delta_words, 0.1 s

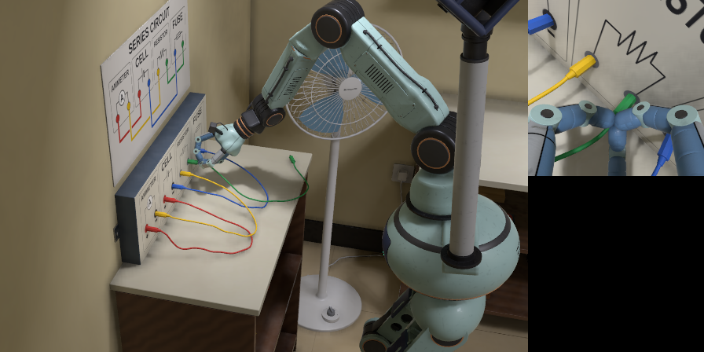R -159 1045 1702, -76 64 -9, -10 2 99, 2, tips 0 -10 132, 6 3 130, -8 6 132. Base. Camera 1122, 1 54 84, 100 -2 0

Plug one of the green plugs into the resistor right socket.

R right 8 up 3 near 1 open 22t500490501i511506503m489505500 B500500500
